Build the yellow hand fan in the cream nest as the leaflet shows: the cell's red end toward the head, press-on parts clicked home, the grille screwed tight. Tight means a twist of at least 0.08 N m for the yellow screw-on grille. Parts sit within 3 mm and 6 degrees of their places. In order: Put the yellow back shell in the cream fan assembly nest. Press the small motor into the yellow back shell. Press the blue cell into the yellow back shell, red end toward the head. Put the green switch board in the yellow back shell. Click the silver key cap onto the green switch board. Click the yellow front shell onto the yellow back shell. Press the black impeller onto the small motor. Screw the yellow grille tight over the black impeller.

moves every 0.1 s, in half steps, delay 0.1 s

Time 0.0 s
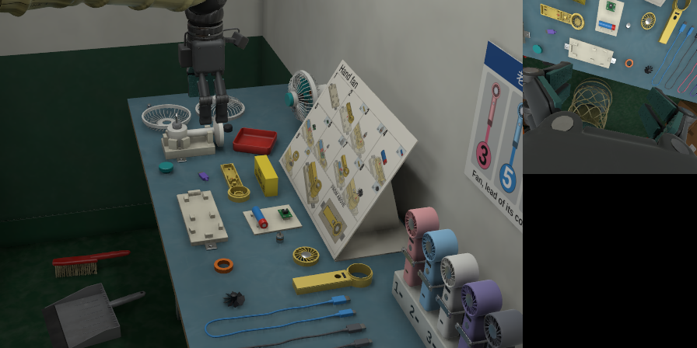C530 R477648570500600500524500403112e406564478

hold
B501500505
B504500517
B507500533
R501502506 B510500547
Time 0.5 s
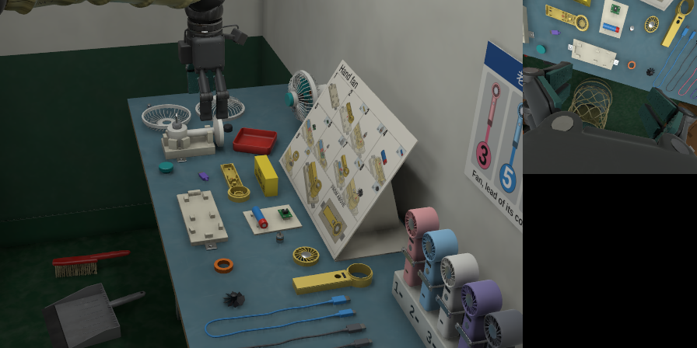C530 R477648576500600500527500404112e408564480

B513501559
R499500504 B514501566
B514501568
B515501567
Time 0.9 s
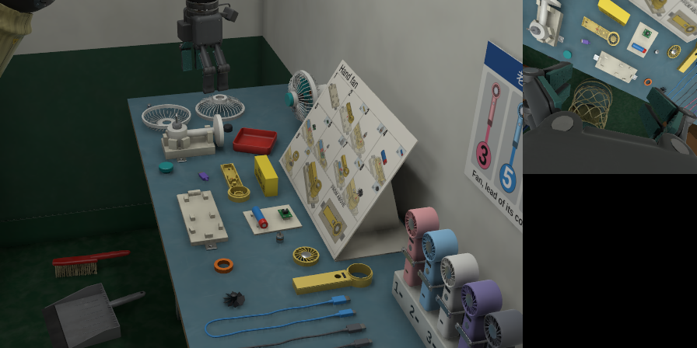C530 R473649609500600500544500410112e421564500

R498498500 B514501561
B511501550
B508500537
R499496496 B504500520
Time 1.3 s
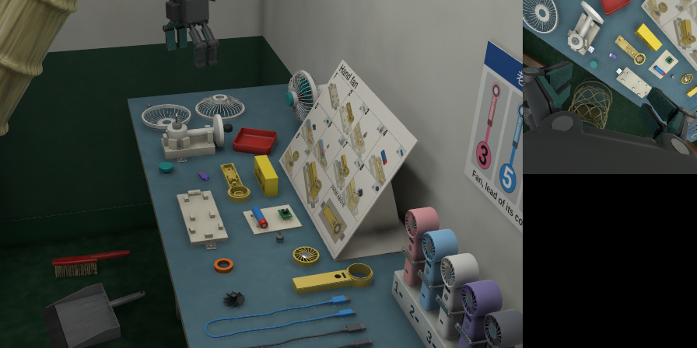C530 R462649640500600500559500419112e432564527

R501498496
R501500494
hold
hold
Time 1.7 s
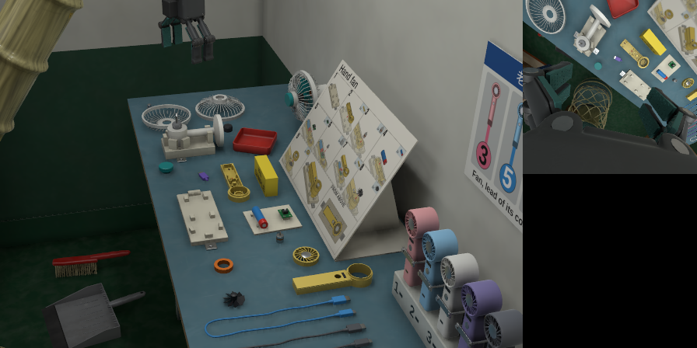C530 R462648641500600500560500420112e433564528

hold
hold
R506518497500490500460
R514538496500478500460
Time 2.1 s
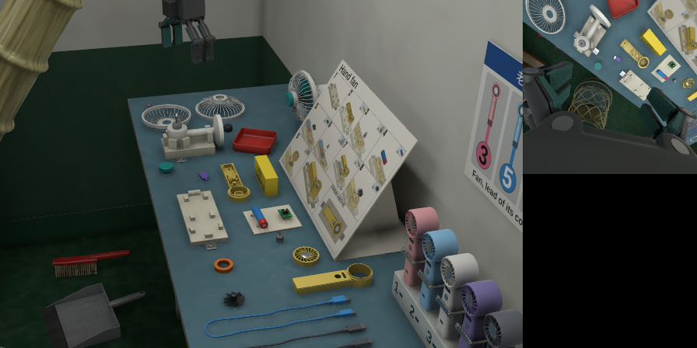C530 R462649641500600500561500421112e433564528

R521552495500470500460
R525558494500466500460
R523560493500466500479e548534495
R523560493500466500500e548536493
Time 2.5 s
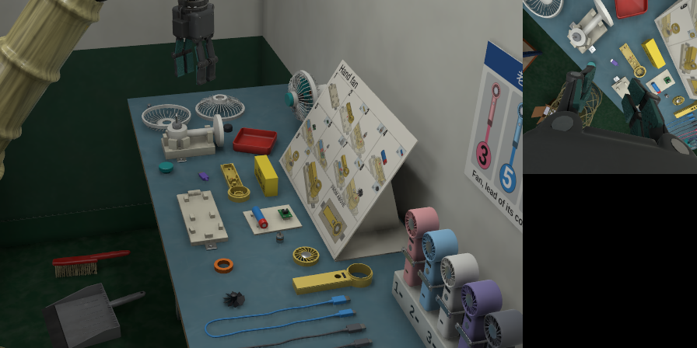C530 R467662639500600500579500439048e443571527

R523560493500464500500e544536496
R523560493500464500500e542536496
R523560495502466500500e540536496
R523562495502466500500e538538497
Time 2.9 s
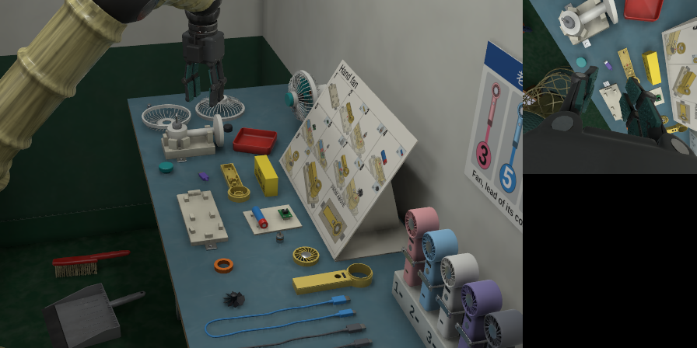C530 R472674638500600500591500459048e450577527

R523562493500464500500e538538499
R523560493500464498500e538538499
R523560493500464498500
R523560493500466500500
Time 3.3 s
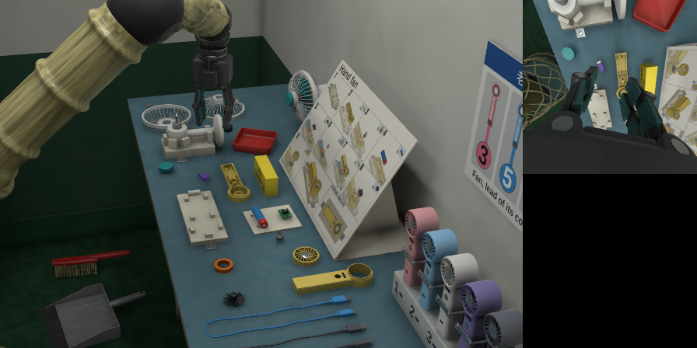C530 R477687637500600500599500485048e459585527

R523560495500466500500
R523560495500466500500
R521558493502466500500e534544495
R519552493502470500500e529542494
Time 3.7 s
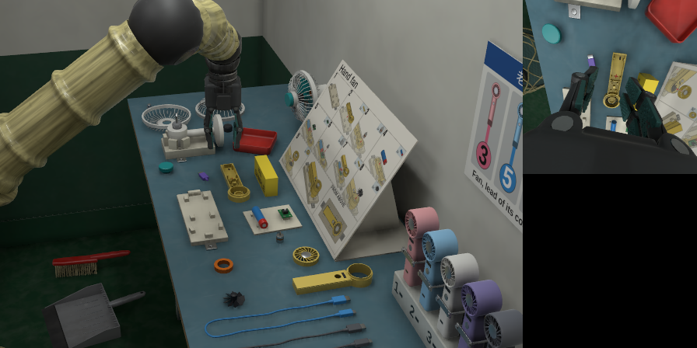C530 R482700635500600500599500511048e466594527

R516538496500478500500e520530499
R510522499500486498500e512518500
R502510500500492498500e506506499
Re502502500
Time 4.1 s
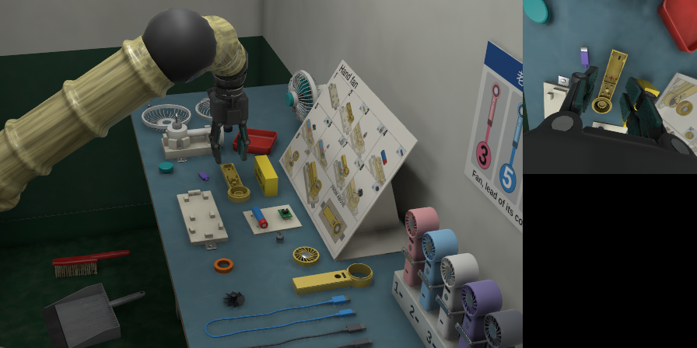C530 R485708634500600500597500526048e470601527

R500500500
hold
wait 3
R498498502
hold
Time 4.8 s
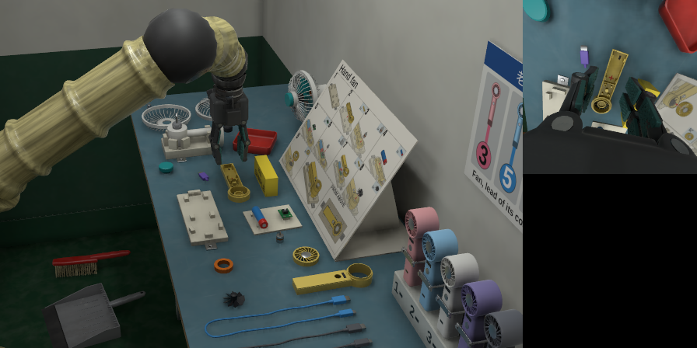C530 R485708634500600500596500527048e471601527

hold
R500500500
hold
R500510500
R502530502500502500500
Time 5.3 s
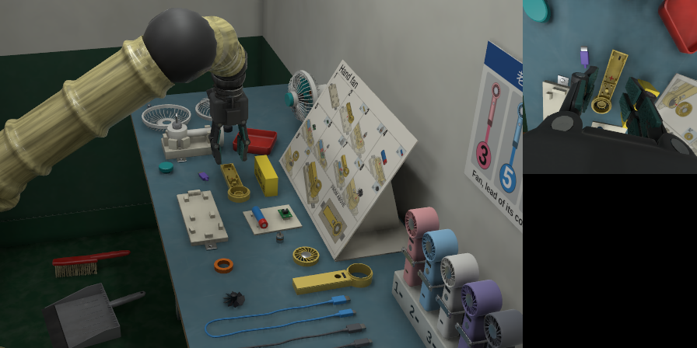C530 R485708635500600500596500526048e471601527

R504548501500504502500
R504556501502504502500
R504548501502504500500
R500534500
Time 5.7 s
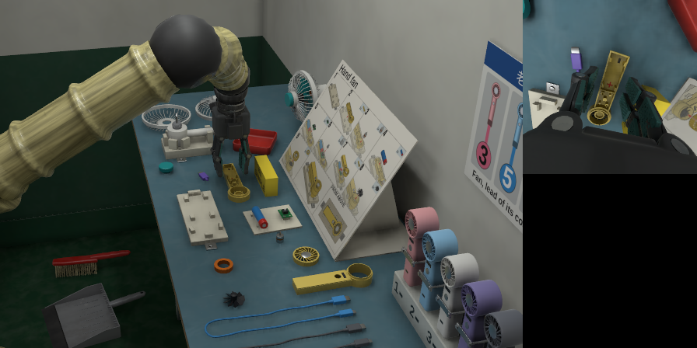C530 R486718635499600500597501524048e472604529

R500518500
hold
hold
hold
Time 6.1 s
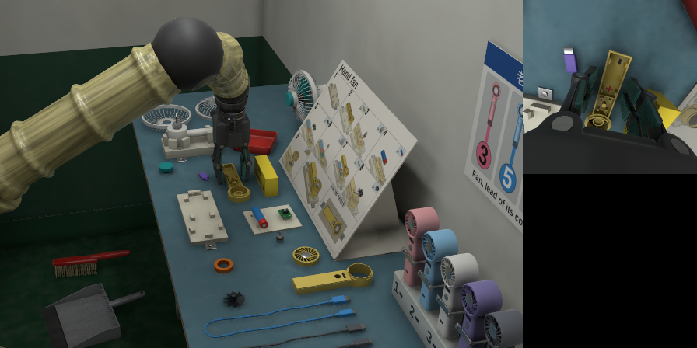C530 R487721635500600500597500523048e473606531

hold
R498500500500500500460
R498500500500500500460
R500500500500500500460
R500500500500500500468
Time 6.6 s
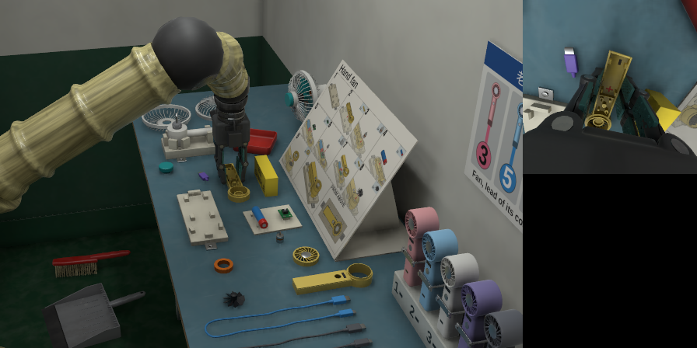C530 R486722635500600501597500523031e473606531

hold
hold
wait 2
R498480500e501498492
R498460500
